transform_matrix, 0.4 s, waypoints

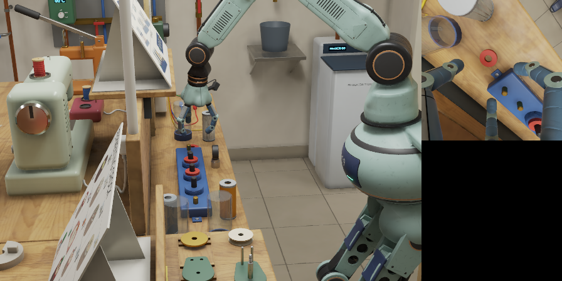R 496 -229 54, 9 -13 -99, -25 96 -15, 79, tips 0 -54 147, 39 22 145, -38 22 145. Base. Camera 603 1614 747, -8 -93 -37, -100 9 -2
matrix: -0.965 -0.247 0.089 0.496 -0.257 0.957 -0.133 -0.229 -0.052 -0.151 -0.987 0.054; gripper: 0.079; thumb: 0.000 -0.054 0.147; index: 0.039 0.022 0.145; middle: -0.038 0.022 0.145
base: 0.000 0.000 0.000

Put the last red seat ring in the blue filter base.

matrix: -0.985 -0.162 0.067 0.496 -0.168 0.979 -0.112 -0.232 -0.047 -0.122 -0.991 0.048; gripper: 0.054; thumb: 0.000 -0.037 0.138; index: 0.029 0.017 0.134; middle: -0.029 0.017 0.134
